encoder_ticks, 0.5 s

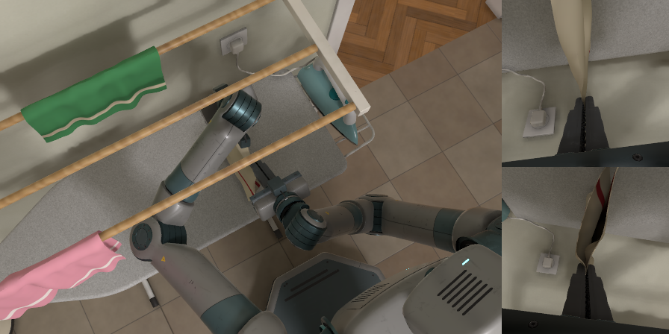R joints 26 -8 -61 127 -34 -112 41, 525 83 1099, 85 2 -53, -2 100 0, 2. L joints 63 21 -58 103 36 -102 61, 722 89 1102, 55 1 -84, -2 100 0, 3. Torso joints 842. Camera 216 263 2295, 24 -13 -96, -48 -88 0
2345,1953,1350,3491,1661,777,2513,2,2766,2283,1391,3224,2459,890,2741,3,842

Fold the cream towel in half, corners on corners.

2275,1978,1515,3616,1705,763,2348,0,2789,2163,1354,3147,2420,877,2780,5,841
